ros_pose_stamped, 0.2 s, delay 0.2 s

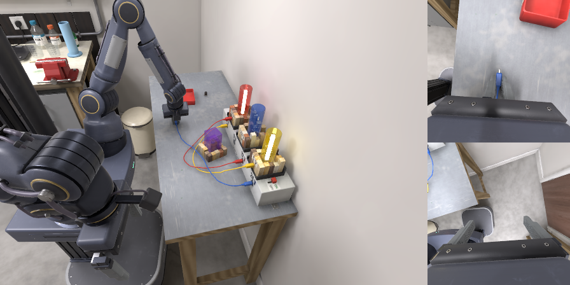R 313 -370 293, 14 0 -99, 0 -100 0, 110. L 322 333 15, -8 33 -94, 97 23 0, 12. Base. Camera 452 -573 754, 5 72 -70, 100 -3 4
right_pose: {position: {x: 0.3132, y: -0.3697, z: 0.2934}, orientation: {x: -0.998, y: 0.001, z: -0.070, w: 0.001}}
right_gripper: {position: 0.1100}
left_pose: {position: {x: 0.3223, y: 0.3329, z: 0.0150}, orientation: {x: -0.609, y: -0.774, z: -0.107, w: 0.135}}
left_gripper: {position: 0.0119}
base: {forward: 0.0000, left: 0.0000, turn_left: 0.000}

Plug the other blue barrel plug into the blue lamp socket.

right_pose: {position: {x: 0.3130, y: -0.3695, z: 0.2935}, orientation: {x: -0.998, y: 0.001, z: -0.070, w: 0.002}}
left_pose: {position: {x: 0.3389, y: 0.3172, z: 0.0478}, orientation: {x: -0.635, y: -0.754, z: -0.110, w: 0.128}}
left_gripper: {position: 0.0000}
